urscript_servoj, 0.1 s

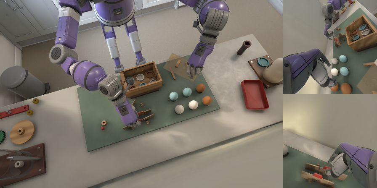R joints 98 29 -65 76 49 -58 52, 697 -80 82, 9 29 -95, 100 -2 9, 10, tips 15 29 124, 16 64 125, 6 44 74, -10 40 66. L joints 92 49 -39 95 76 -80 -32, 594 232 178, 26 15 -95, -50 86 0, 30, tips 15 -16 124, 15 -78 125, 6 -44 74, -10 -40 66. Torso joints 396. Base. Camera 888 -88 825, -38 8 -92, 30 95 -4
servoj([1.7164, 0.5014, -1.1380, 1.3351, 0.8543, -1.0185, 0.9117]) # right
rq_move(229) # right
set_thumb([0.015, 0.029, 0.124]) # right
set_index([0.016, 0.064, 0.125]) # right
set_middle([0.006, 0.044, 0.074]) # right
set_ring([-0.010, 0.040, 0.066]) # right
servoj([1.6053, 0.8569, -0.6733, 1.6661, 1.3219, -1.4000, -0.5500]) # left
rq_move(175) # left
set_thumb([0.015, -0.016, 0.124]) # left
set_index([0.015, -0.078, 0.125]) # left
set_middle([0.006, -0.044, 0.074]) # left
set_ring([-0.010, -0.040, 0.066]) # left
set_torso([0.396])
set_base([0.000, 0.000, 0.0000])

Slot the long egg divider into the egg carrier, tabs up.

servoj([1.6988, 0.4990, -1.1405, 1.3282, 0.8410, -1.0002, 0.9130]) # right
set_middle([0.006, 0.044, 0.075]) # right
rq_move(176) # left
set_ring([-0.010, -0.041, 0.066]) # left
